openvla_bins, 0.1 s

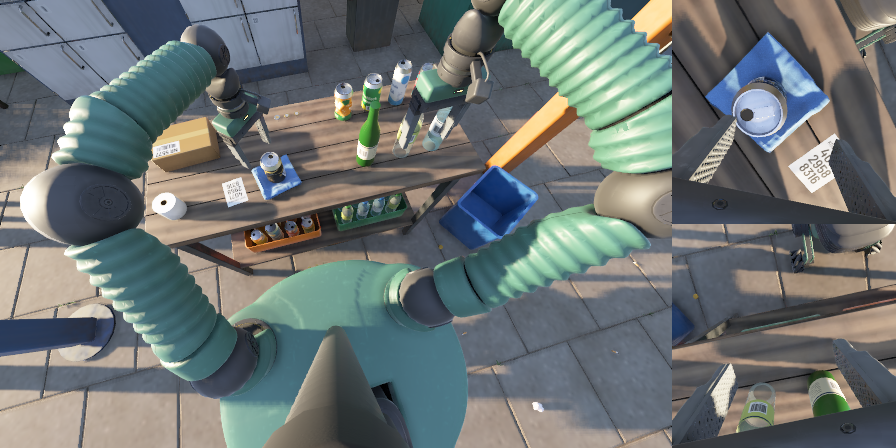R 200 -198 506, 0 37 93, -96 26 -10, 88. L -226 -207 633, 0 35 94, -48 82 -31, 86. Base. Camera 1511, 0 -36 -93

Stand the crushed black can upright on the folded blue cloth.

128 128 128 128 128 128 204 119 137 115 128 128 128 199 128 128 128
